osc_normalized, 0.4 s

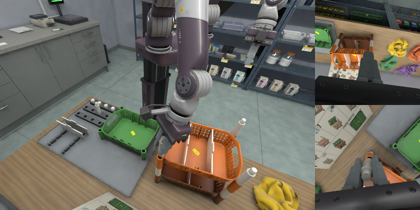R 416 -494 290, -7 -29 -95, -96 28 -1, 22. L 416 -5 428, 13 -34 -93, 93 36 0, 0. Base. Camera 567 -671 680, -52 51 -68, 67 74 5

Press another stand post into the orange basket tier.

[-0.006, -0.013, -0.053, 0.003, 0.002, -0.001, 1.00, 0.000, 0.000, 0.000, 0.000, 0.000, 0.000, 1.00, 0.000, 0.000, 0.000]
